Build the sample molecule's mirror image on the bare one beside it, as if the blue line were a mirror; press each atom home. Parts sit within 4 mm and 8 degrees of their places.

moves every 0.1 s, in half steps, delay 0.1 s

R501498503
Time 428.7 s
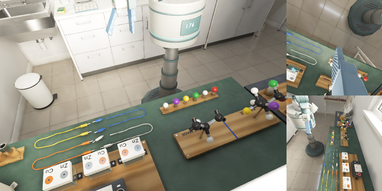C547 R481584424499600500586501550090e516446473

B500498500
B499491500
B498483500
B496474500
B495465500
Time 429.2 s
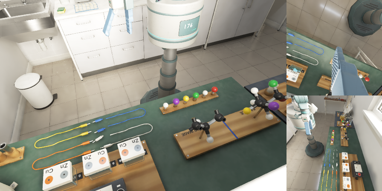C547 R475584421499600500586501550090e510446470

B494458500
B494451500
B493446501
B492441501
B492437500
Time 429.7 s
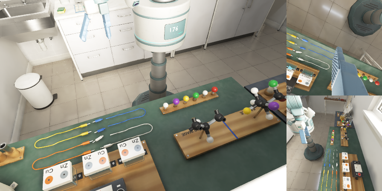C547 R450584411499600500586500550090e485446460

B492434500
B491434500
B491434500
B491435500
R502496504 B492437501
